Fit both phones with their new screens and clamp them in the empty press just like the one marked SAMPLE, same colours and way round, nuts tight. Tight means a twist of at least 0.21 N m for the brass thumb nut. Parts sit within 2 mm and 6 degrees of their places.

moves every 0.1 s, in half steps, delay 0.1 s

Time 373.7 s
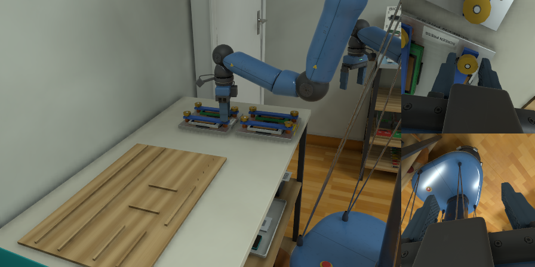C526 R650628601500600500587500550094e687585533 L513633547500600500484500401036e576590501

L500500500500386500500
L500500500500384500500
L500500500500384500500
L500500500500386500500
L500498500500384500500
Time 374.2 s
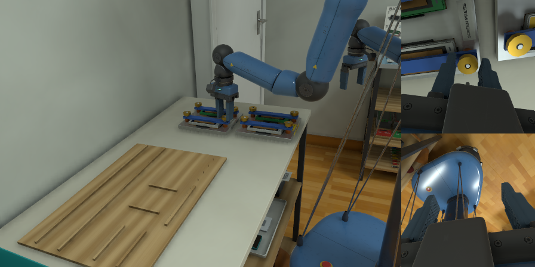C526 R650628601500600500587500550094e687585533 L513633547500600500578500437036e576590501

L500498500500384500500
L500500500500384500500
L500500500500384500500
L500500500500384500500
L500500500500386500500
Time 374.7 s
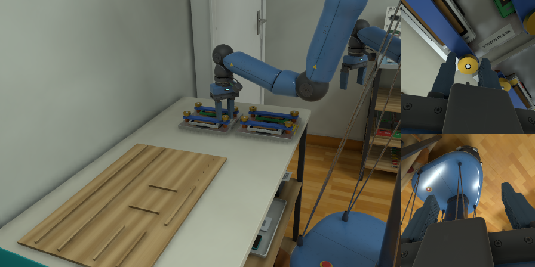C526 R650628601500600500587500550094e687585533 L513633547500600500591500541036e576590501

L502500499500386500500
L500498500500384500500
L500498500501384502500
L500500500501384502500
L502500499502384499500
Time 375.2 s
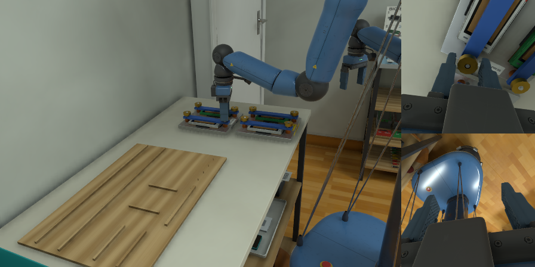C526 R650628601500600500587500550094e687585533 L513633547500600500505500600036e576590501

L500500500502384499500
L500500500500386500500
L500500500500386500500
L500500500500384500500
L500500500500384500500
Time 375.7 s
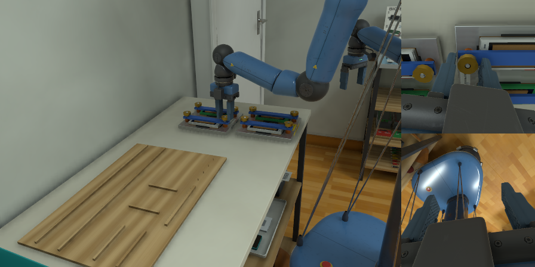C526 R650628601500600500587500550094e687585533 L513633547500600500414500550036e576590501

L500498500500384500500
L500498500502388499500
L500500500501406502500
L500500500500430500485
L502500499500460500500
